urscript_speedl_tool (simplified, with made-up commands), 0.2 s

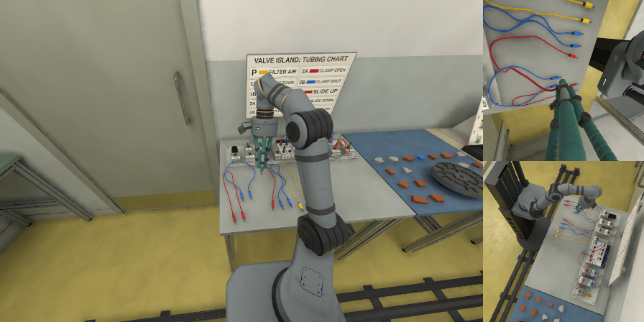R 84 481 468, 0 94 -34, 84 -18 -51, 14. Base. Head -5 44. Camera 635, 0 69 72, 100 0 0

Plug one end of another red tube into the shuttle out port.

speedl(in_tool([0.070, -0.075, -0.064, 0.32, 0.57, -0.11]), a=5)
rq_move(254)
set_base([0.000, 0.000, 0.00])
set_head([0.00, 0.00])
